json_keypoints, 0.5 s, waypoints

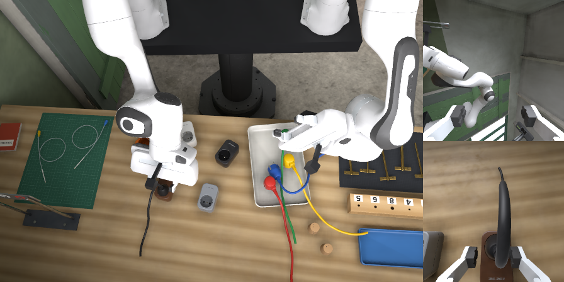R 780 -194 69, 62 -14 -77, -23 -97 0, 43. L 683 156 274, 0 -87 50, 0 50 87, 76. Camera 1069 50 1083, -39 -10 -92, -4 100 -9
{"right": {"points": [705.8, -176.7, 161.2, 787.5, -163.3, 68.8, 773.1, -224.4, 68.5]}, "left": {"points": [683.3, 260.0, 213.5, 683.4, 180.1, 315.1, 683.2, 132.1, 232.1]}}

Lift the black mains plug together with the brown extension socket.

{"right": {"points": [714.4, -180.3, 147.4, 796.7, -166.8, 55.6, 782.3, -227.9, 55.2]}, "left": {"points": [683.4, 260.1, 213.8, 683.3, 180.2, 315.3, 683.2, 132.2, 232.2]}}
